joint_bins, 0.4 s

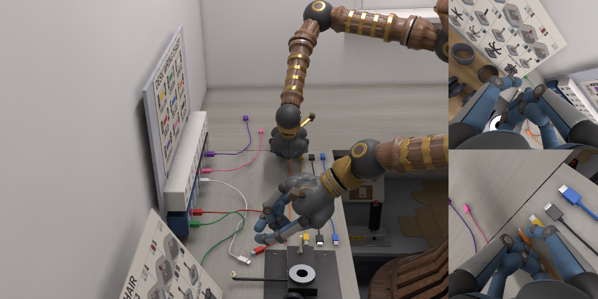R joints 21 100 -121 107 86 -92 -8, 601 -187 17, 2 -57 -82, -4 82 -57, 0, tips 0 26 138, 16 -1 178, 0 -26 96, -17 -1 178. L joints 101 113 -101 133 46 -33 -107, 619 544 243, 77 10 -63, 63 8 78, 0, tips 0 -25 138, 17 -1 179, 0 25 97, -17 0 179. Torso joints 188. Base. Camera 508 1443 962, 17 -86 -49, -98 -17 -6

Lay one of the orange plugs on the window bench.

128 128 128 128 128 128 128 0 128 128 128 106 127 115 128 128 128 145 128 117 128 128 128 128 128 128 128 0 128 128 128 128 128 128 128 128 128 128 128 128 128 128 128 128
